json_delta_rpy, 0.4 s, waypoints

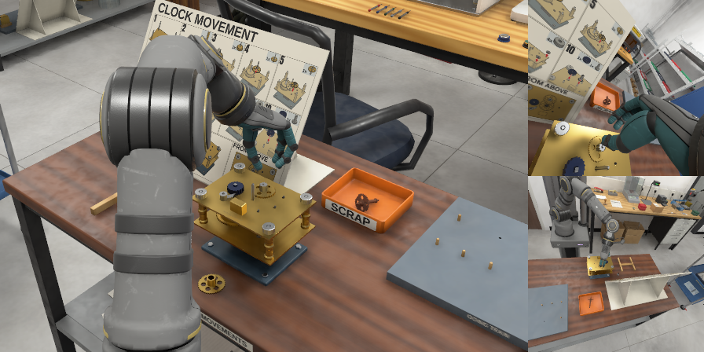R 503 226 151, 1 -1 -100, 85 -52 1, 19, tips 12 23 105, 20 55 105, 5 55 105. Base. Camera -143 -296 702, 63 52 -57, 63 -78 -1

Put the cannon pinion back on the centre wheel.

{"arm": {"position": {"x": -1.5, "y": 121.3, "z": -20.6}, "rotation": {"roll": 0.5, "pitch": 0.4, "yaw": 1.1}, "grip": 0.17, "thumb": {"thumb_x": 0.0, "thumb_y": 0.6, "thumb_z": -0.5}, "index": {"index_x": 0.0, "index_y": -0.4, "index_z": 0.0}, "middle": {"middle_x": 0.0, "middle_y": -1.0, "middle_z": 0.0}}, "base": {"forward": -0.1, "left": -0.1, "turn_left": 0.0}}
